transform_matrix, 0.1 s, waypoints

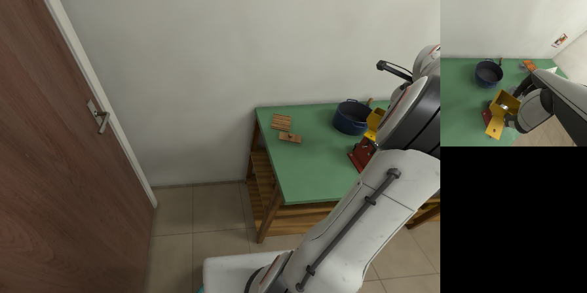R 553 -520 273, 1 0 -100, 57 -82 0, 27, tips 22 34 177, 22 101 178, 9 64 89, -14 61 79, -31 59 72. Base. Head -5 48. Camera 20 147 767, 67 -6 -74, -9 -100 0
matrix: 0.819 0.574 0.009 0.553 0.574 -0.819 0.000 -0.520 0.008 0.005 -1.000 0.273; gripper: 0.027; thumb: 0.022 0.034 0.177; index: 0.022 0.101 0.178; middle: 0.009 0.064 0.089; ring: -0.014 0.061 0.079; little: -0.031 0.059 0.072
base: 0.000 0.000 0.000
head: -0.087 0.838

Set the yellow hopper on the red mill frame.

matrix: 0.950 0.312 0.005 0.549 0.312 -0.950 -0.009 -0.560 0.002 0.010 -1.000 0.263; gripper: 0.012; thumb: 0.023 0.050 0.173; index: 0.023 0.085 0.174; ring: -0.014 0.062 0.079; little: -0.030 0.059 0.072
base: 0.000 0.000 0.001
head: -0.094 0.837
